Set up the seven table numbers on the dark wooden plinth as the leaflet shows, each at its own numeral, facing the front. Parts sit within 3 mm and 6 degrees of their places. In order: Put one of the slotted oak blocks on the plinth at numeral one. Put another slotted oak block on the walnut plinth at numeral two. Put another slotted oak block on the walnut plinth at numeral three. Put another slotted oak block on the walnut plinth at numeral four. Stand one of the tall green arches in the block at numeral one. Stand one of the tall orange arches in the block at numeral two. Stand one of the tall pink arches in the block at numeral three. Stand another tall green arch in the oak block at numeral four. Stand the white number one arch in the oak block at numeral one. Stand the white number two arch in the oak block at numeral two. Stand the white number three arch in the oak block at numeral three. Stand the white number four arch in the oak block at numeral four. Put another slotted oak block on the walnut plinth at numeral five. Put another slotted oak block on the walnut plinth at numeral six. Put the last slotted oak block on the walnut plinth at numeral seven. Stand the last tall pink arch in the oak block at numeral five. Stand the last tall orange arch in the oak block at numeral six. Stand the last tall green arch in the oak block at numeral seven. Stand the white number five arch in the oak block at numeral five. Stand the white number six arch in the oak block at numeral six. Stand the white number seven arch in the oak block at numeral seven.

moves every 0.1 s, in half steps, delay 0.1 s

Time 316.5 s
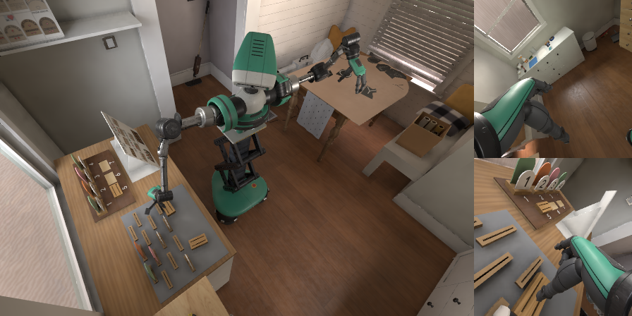C552 R412790398499600509422494562071t516488623i515604624m506543574r490541566l479539560e438684437 L664663512499600500439500579096t515512623i521394624m504394625r487393622l472396602e647685578

R551508487488526501500
R539516490492520499500
R520524494496512498500
R504522498
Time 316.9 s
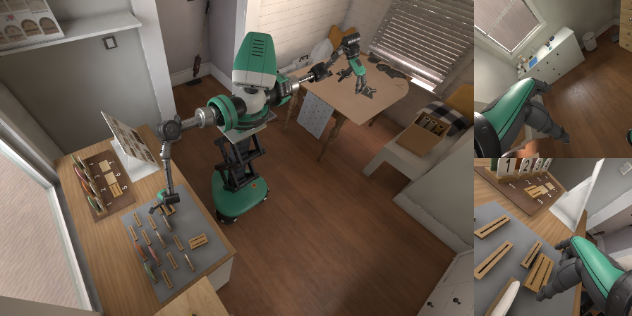C552 R423792395500600500436500577071t516488623i515604624m506543574r490541566l479539560e438687437 L664663512499600500439500579096t515512623i521394624m504394625r487393622l472396602e647685578

R500514500
hold
R500502502
hold
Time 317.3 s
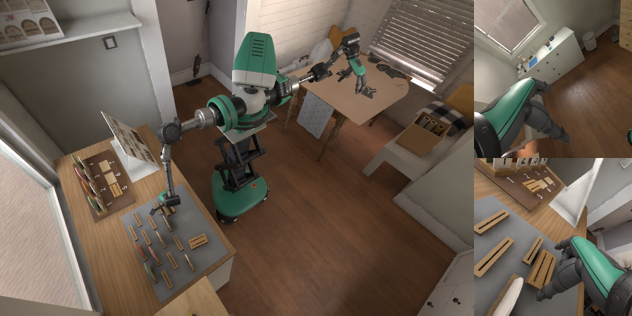C552 R424795394500600499437501578071t516488623i515604624m506543574r490541566l479539560e438690436 L663663512499600500439500579096t515512623i521394624m504394625r487393622l472396602e647685578

hold
hold
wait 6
R500514500498500500500
R500526500
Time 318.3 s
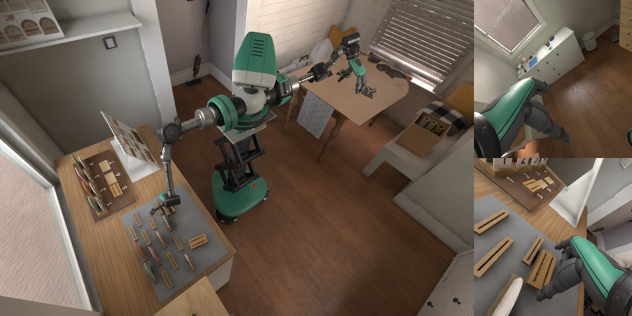C552 R424795395500600499437501578071t516488623i515604624m506543574r490541566l479539560e438690436 L664663512499600500439500579096t515512623i521394624m504394625r487393622l472396602e647685578

R500532500
R500528500
R500520500
R500512500
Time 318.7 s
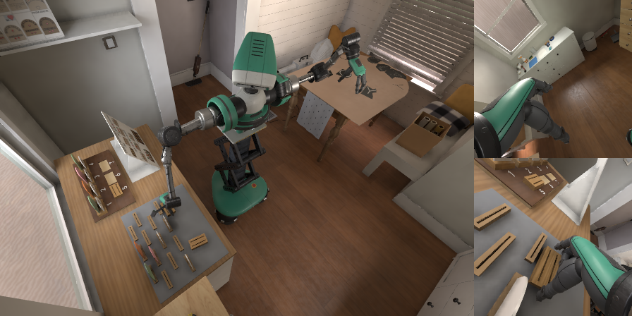C552 R424802394500600499437501578071t516488623i515604624m506543574r490541566l479539560e438695435 L664663512499600500439500579096t515512623i521394624m504394625r487393622l472396602e647685578

R500506500
hold
hold
Rt500507502i500497501
Rt500513502i500492501
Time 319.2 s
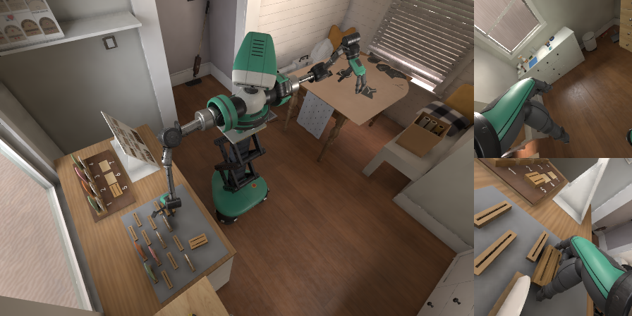C552 R424803394500600498437501578071t516488623i515604624m506543574r490541566l479539560e438696435 L664663512499600500439500579096t515512623i521394624m504394625r487393622l472396602e647685578

Rt499516501i499488501
Rt499505501i499496501
Rt500511502i500490502m500500498r500500498l500500498
Rt501519503i501481503m500500497r500500497
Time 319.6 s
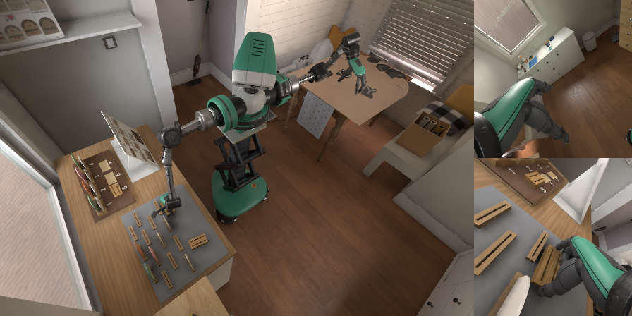C552 R424803394500600498437501578061t515495624i515599625m506543574r490541566l479539560e438696435 L664663512499600500439500579096t515512623i521394624m504394625r487393622l472396602e647685578

Rt501522503i501477503m500500497l501500497
Rt501523502i501476503m500500497r500500497
Rt501524502m500500497r500500497l501501497
Rm500500497
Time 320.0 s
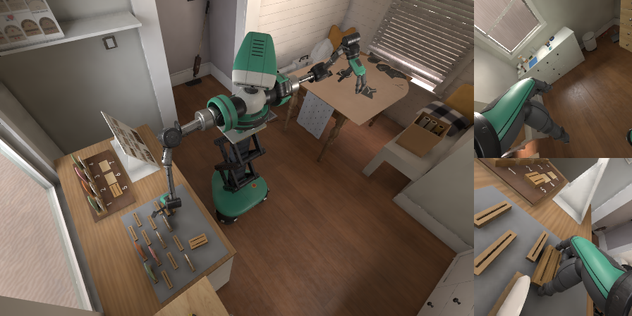C552 R424803394500600498437501578061t515495625i515598626m506543571r490540563l479539557e438696435 L664663512499600500439500579096t515512623i521394624m504394625r487393622l472396602e647685578

Ri501478503m500500497r500500497l500500498
R500496500m500500497l500500498
R500482500m500500497r500501497l500500498
R498468500
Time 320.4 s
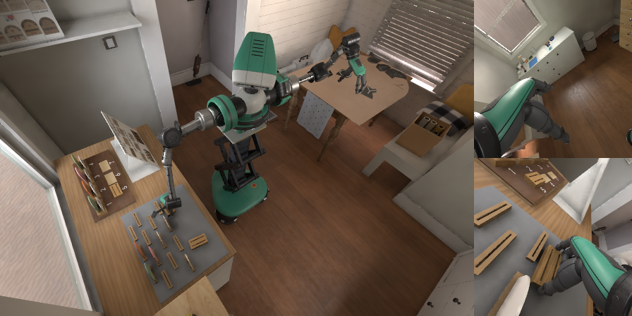C552 R424803394500600498437501578061t515496625i515599626m506543567r490540559l479540554e438696435 L664663512499600500439500579096t515512623i521394624m504394625r487393622l472396602e647685578

R486456505498498500500i501477502m500501498l500501498
R473450514m500501498r499501498
R448452527500496500500
R427458537500496502500
